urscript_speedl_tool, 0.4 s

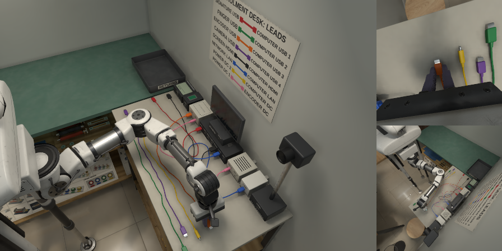R 79 962 377, 8 99 -15, -90 0 -44, 16. Base. Camera 976, 0 75 66, 100 -1 0

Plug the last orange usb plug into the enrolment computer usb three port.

speedl(in_tool([-0.058, -0.009, -0.110, 0.06, 0.00, -0.33]), a=5)
rq_move(255)
set_base([0.000, 0.000, 0.000])
